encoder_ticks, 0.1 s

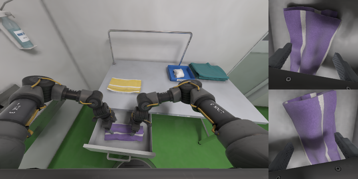R joints 72 7 -107 103 -61 -20 97, 373 11 728, -4 23 -97, -99 10 7, 92. L joints 79 29 -117 112 -51 -13 71, 387 152 727, -9 -21 -97, 99 -10 -7, 92. Torso joints 707. Base. Head 0 47. Camera 130 0 1403, 68 0 -73, 0 -100 0
2867,2129,832,3222,1354,1822,3151,92,2941,2383,719,3324,1463,1898,2860,92,707,0,0,2048,2047,2584

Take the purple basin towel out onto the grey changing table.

2873,2133,826,3238,1332,1819,3172,98,2947,2396,713,3340,1452,1879,2862,98,707,0,0,2048,2046,2584
